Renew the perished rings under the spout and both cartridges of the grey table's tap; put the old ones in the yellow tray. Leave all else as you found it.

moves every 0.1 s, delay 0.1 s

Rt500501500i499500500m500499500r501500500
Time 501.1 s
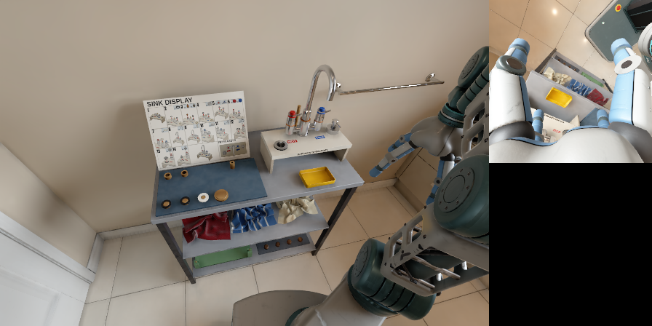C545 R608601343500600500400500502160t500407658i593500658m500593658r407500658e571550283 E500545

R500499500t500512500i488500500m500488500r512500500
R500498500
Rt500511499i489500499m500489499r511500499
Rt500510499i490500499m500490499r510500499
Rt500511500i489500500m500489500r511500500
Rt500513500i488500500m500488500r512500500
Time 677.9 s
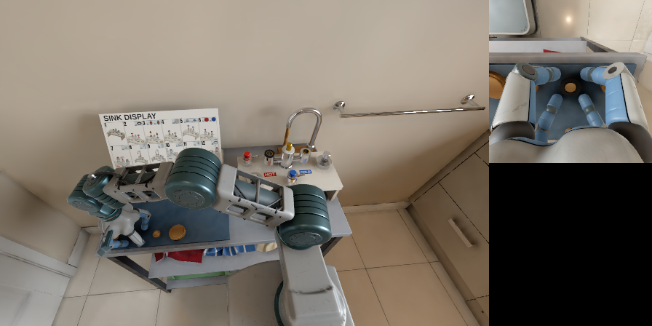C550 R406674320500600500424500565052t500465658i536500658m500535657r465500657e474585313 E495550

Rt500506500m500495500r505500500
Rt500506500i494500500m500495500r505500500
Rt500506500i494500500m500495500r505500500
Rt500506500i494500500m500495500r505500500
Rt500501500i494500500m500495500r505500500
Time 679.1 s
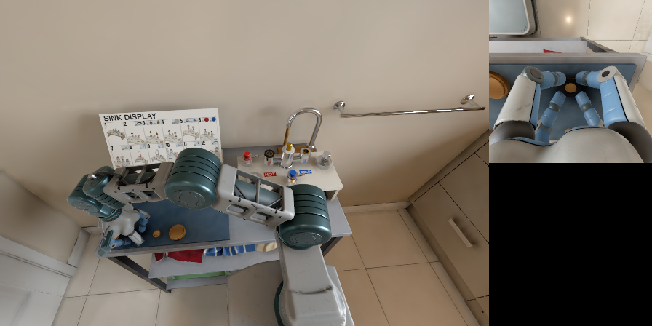C550 R406674320500600500424500565032t500476657i525500657m500527658r474500657e474585313 E495550

hold
R501498500
R502489501
R505480502
R514476506500503500500
R525477510500507500500
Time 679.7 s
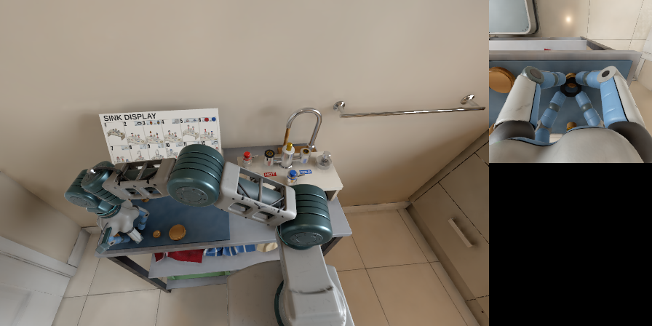C550 R408668320499600500425500566032t500476657i525500657m500527658r474500657e476583313 E495550

R536478515500511499500
R544479518500513499500
R548480520500515500500
R550480521500516500500e545481504
R551480521500516499500e544482503
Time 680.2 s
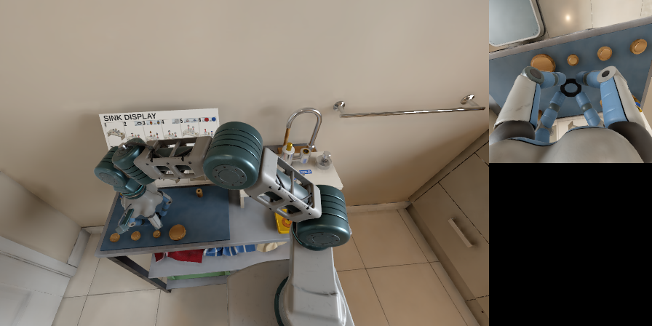C550 R429657329499600501441499581032t500476657i525500657m500527658r474500657e494571315 E495550

R551481521499515499500e545484502
R550481521499515499500e543484501
R550480521500516499500
R549480521500516499500
R550480521499515499500
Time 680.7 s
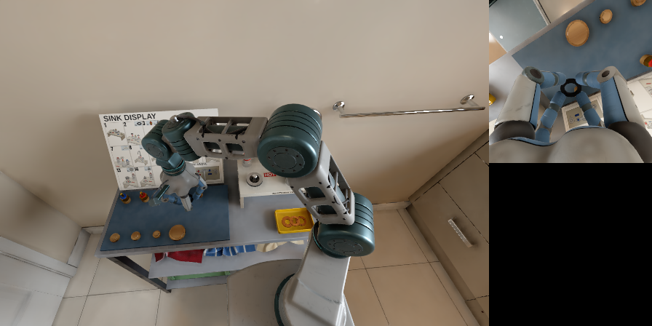C550 R455647340499600501467499594032t500476657i525500657m500527658r474500657e518562315 E495550

R551480521499515499500
R550480521500515499500
R549480521500516499500t500508497i486501494r514501494
R550480521500516500500
R550481521500515500500
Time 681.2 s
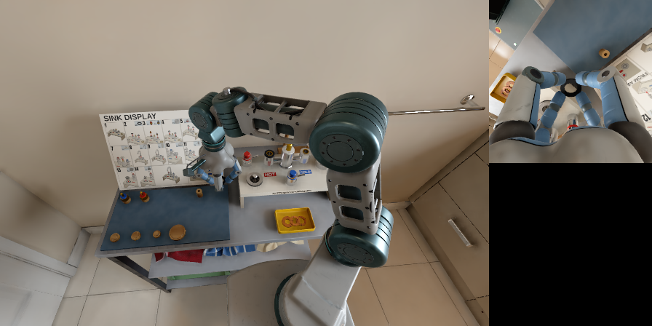C550 R482636350500600500495500600032t500476657i525500657m500527658r474500657e539555312 E495550

R550481521500515499500
R549480521500515499500
R549480521500516499500
R550480521500516499500
R550481521500516499500
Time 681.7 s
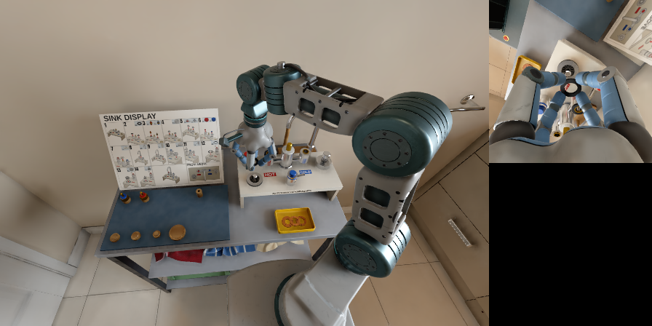C550 R509626361500600500523500597032t500476657i525500657m500527657r474500657e554551307 E495550

R550483521500515499500
R551485521500515500500
R552490522500515500500i486501494m500485493r514501494
R552494522500515499500i486501494r514501494e512505504
R548498520500515499500i486501494r514501494
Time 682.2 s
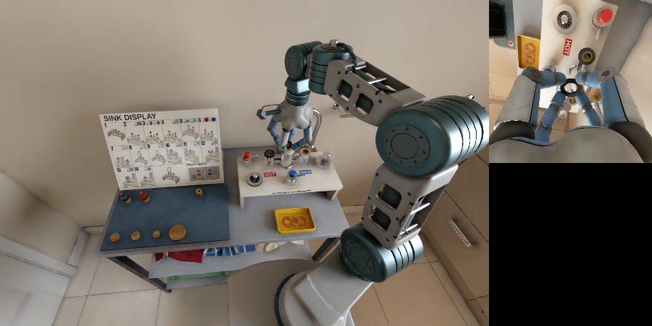C550 R536618372499600500549500587032t500476657i525500657m500527657r474500657e563550305 E495550

R543502518500513500500i486501494r514501494
R532511514500510500500i486501494r514501494
R521519509500508499500i486501494r514501494
R510521504i486501494r514501494
R504517502i486501494r514501494
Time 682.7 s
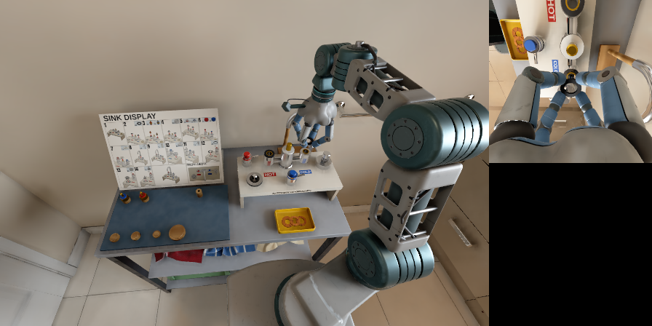C550 R553622379500600499565501576032t500476657i525500657m500527657r474500657e568553309 E495550

R501510500501500500500t500508497i486501494r514501494
Ri486501494r514501494
Ri486501494r514501494
Ri486502494r514501494
R500501501i487502494r514502494
R500504500i487502494r514502494
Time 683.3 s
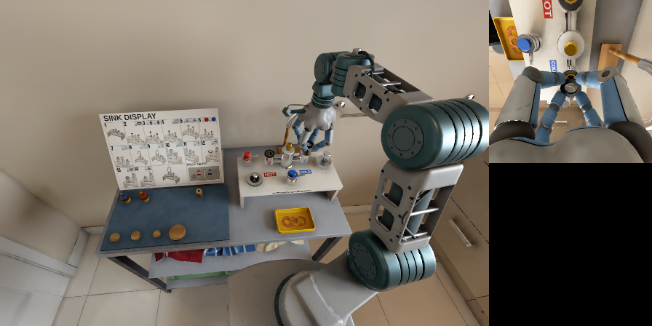C550 R554627379500600500566500576032t500476657i525500657m500527657r474500657e568553309 E495550

R500508500i486502494r514502494
R500511500i487502494r514502494
R500511500i487502494r514502494
R500510500i487502494r514502494
R500508500i487502494r514502494
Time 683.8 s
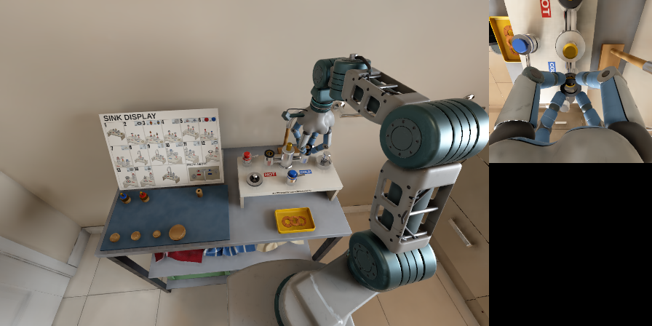C550 R554630380500600500565500576032t500476657i525500657m500527657r474500657e568554310 E495550

R500507500i487502494r514502494
R500506500i487502494m499485493r514502494
R500506500i487502494m499485493r514502493
R500505500i487502494m499485493r514502493
Ri487502495r514502494
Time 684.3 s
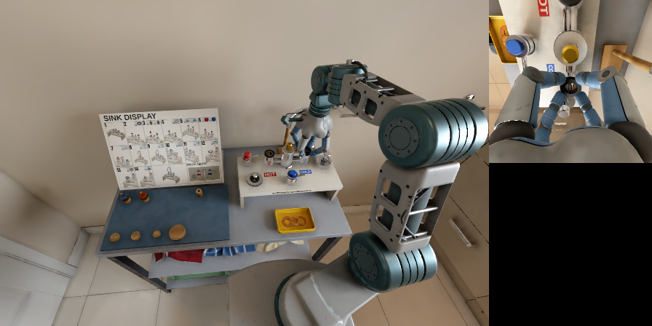C550 R554634380500600500565500576032t500476657i525500657m500527657r474500657e568554310 E495550

Ri486502494r513502494
Ri486502494r513502494
Ri486502494r513502494
Rt500506498i490501496m500488495r510501496
Rt500502500i496500499m500496499r503500499
Rt500499500i501500500m500501500r499500500
Rt500497500i503500500m500503500r497500500
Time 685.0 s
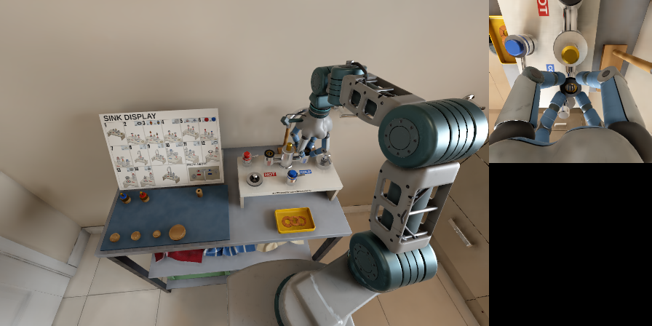C550 R554635380500600500565500576032t500476657i525500657m500527657r474500657e568554310 E495550

Rt500495500i505500500m500505500r495500500
Rt500492500i506500500m500506500r493500501
Rt500494500m500504500
Rt500497500m500501500r498500501
Ri501500500
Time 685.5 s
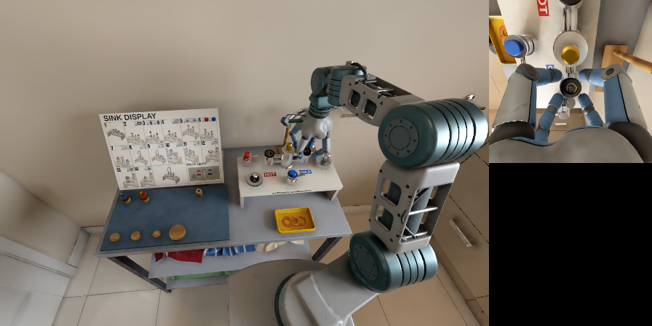C550 R554635380500600500565500576046t500468658i532500658m500533657r468500657e568554310 E495550

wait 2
R501500500
R501501501t500505500i494500500m500495500r506500500
R501501501
Rt500505500i494500500r506500500
Rt500505500i494500500m500495500r506500500
Rt500501500i494500500r501500500
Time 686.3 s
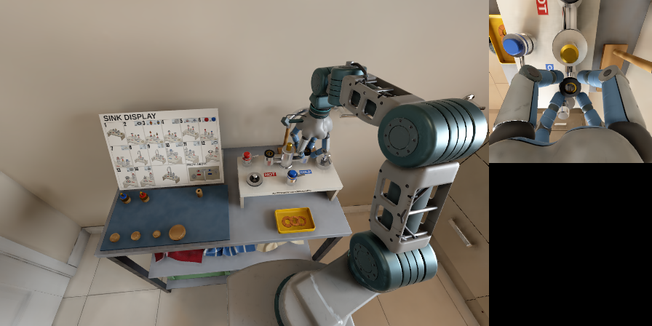C550 R555636380500600500565500576038t500472658i528500658m500529657r472500658e568554311 E495550

Ri499500499m500495500r500500499
Rt500505498i493500497m500496498r508500497
Rt500511495i486500493m500488494r517500493
Rt500509496i487500494m500489495r515500494
Rt500502499i496500499m500497499r504500499
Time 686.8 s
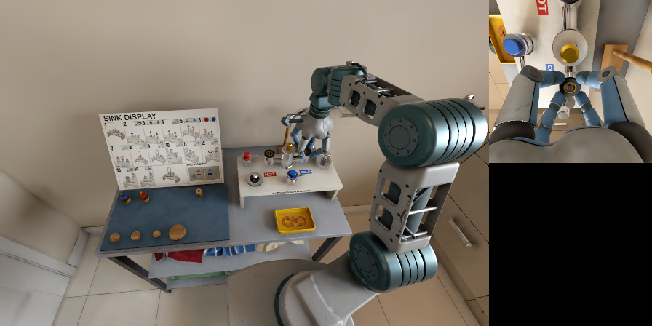C550 R555636380500600500565500576033t500474657i525500657m500525657r474500658e568554311 E495550

Rt500497501i502500501m500502501r497500500
Rt500495501i505500501m500504501r495500500
Rt500493500i506500500m500506500r493500500
Ri508500500m500507500
Rt500498500i504500500m500504500r498500500
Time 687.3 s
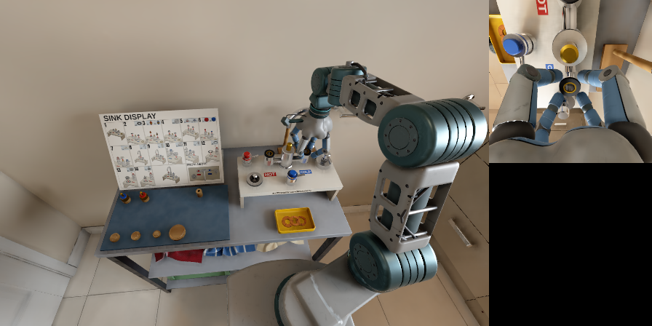C550 R555636380500600500565500576043t500468658i530500658m500530658r468500658e568554311 E495550

Ri502500499
Rt500501500
hold
Ri499500500
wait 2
R500490500
R499479500t500501500m500499500r502500500
R496470499500498500500t500505499i493500498m500493498r508500498
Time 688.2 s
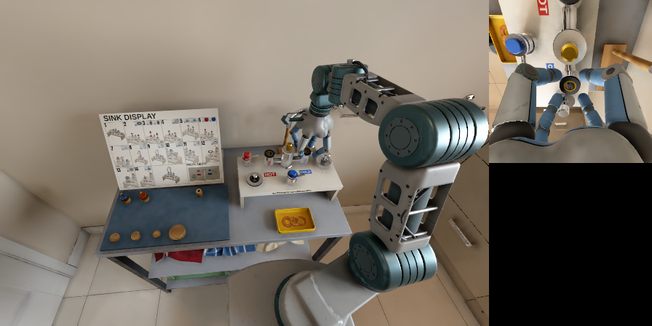C550 R555633380500600500565500576047t500467658i532500658m500533658r467500658e568554310 E495550

R490467498500495500500t500503500i497500500m500497500r503500500
R476470496500490500500t500506498i491500497m500491497r509500497
R462477494499487500500t500501500i500500501m500500501r501500500
R451488492499485499500t500499501i502500501m500501501r499500501
R447496491500484499500t500498501r496500501
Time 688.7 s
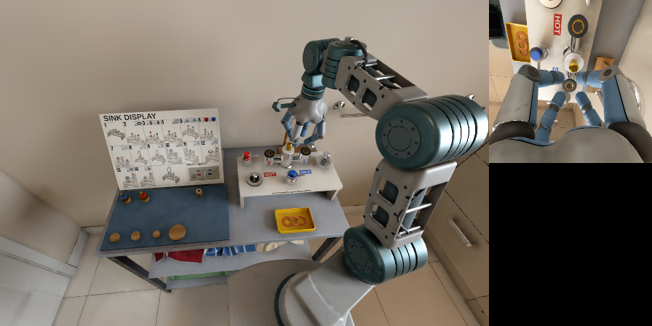C550 R543618378500600500553500585035t500472657i526500656m500527657r474500656e565552309 E495550

R446503490500484500500
R446507491500484500500e481504508
R446511491499484500500m500501500e480507510
R447513491499484501500
R447515491500485501500
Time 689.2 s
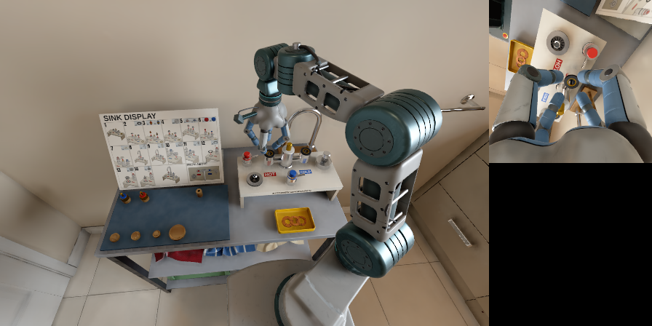C550 R514621373501600500526500597039t500471657i529500658m500529658r470500657e554553313 E495550

R448516491500485501500
R447516491500484500500
R448515492500484500500
R448516492500484501500
R448516491500484501500
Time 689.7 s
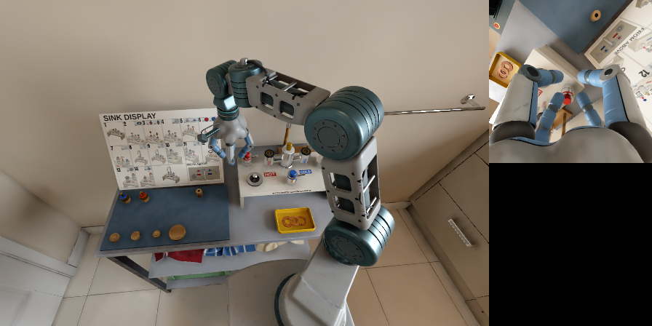C550 R486630369501600500498500600040t500471657i529500658m500529658r470500657e540556319 E495550

R448516491500484501500
R447516491501485501500e464515509
R448516491501485500500
R448515490500484500500
R447516491500484501500
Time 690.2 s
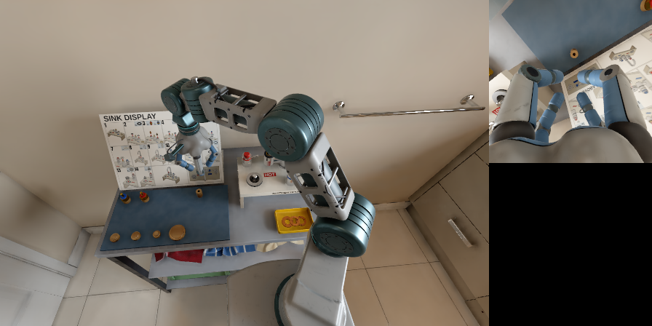C550 R458638365501600500469500595040t500471657i529500658m500529658r470500657e520563325 E495550

R448516492500484501500
R449516491501484501500
R447516491501485501500
R448516491501485501500e455524502
R449515491500485501500
